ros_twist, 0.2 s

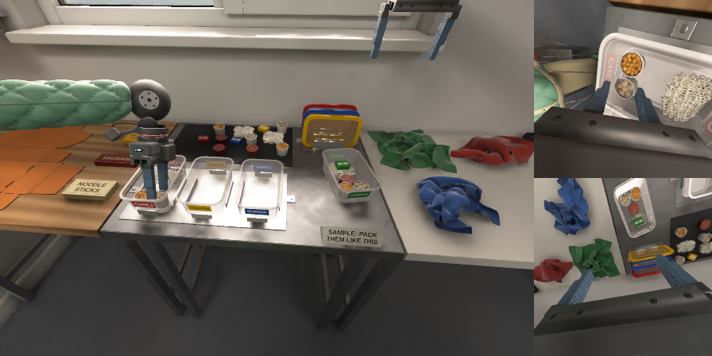R 710 -243 1138, 0 0 -100, 0 100 0, 110. L 508 307 871, -47 0 -88, 88 0 -47, 44. Head 5 42. Camera 144 8 1268, 73 6 -68, 8 -100 0

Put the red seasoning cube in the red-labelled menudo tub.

right_twist: {linear: {x: 0.000, y: 0.000, z: 0.000}, angular: {x: 0.00, y: 0.00, z: 0.00}}
right_gripper: {position: 0.110}
left_twist: {linear: {x: 0.043, y: -0.001, z: 0.077}, angular: {x: 0.00, y: 0.00, z: 0.00}}
left_gripper: {position: 0.044}
head: {pan: 0.00, tilt: 0.00}
